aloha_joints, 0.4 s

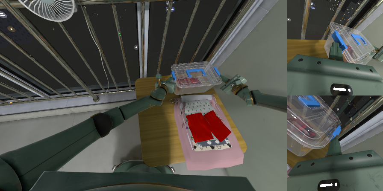R joints 90 59 -121 56 -96 -48 -16, 708 -496 602, 93 28 -25, 37 -49 79, 0. L joints 59 -8 -65 59 -37 -30 -74, 679 -170 599, 82 -52 -24, -44 -84 33, 0. Torso joints 83. Base. Camera 267 1 1090, 50 1 -87, 2 -100 0
[1.024, -0.138, -1.140, 1.032, -0.650, -0.526, -1.300, 0.00, 1.567, 1.025, -2.116, 0.977, -1.669, -0.835, -0.280, 0.00, 0.083, 0.000, 0.000, 0.000]

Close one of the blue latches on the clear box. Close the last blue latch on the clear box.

[1.028, -0.150, -1.138, 1.016, -0.658, -0.522, -1.294, 0.00, 1.556, 1.019, -2.110, 0.973, -1.664, -0.842, -0.284, 0.00, 0.083, 0.000, 0.000, 0.000]
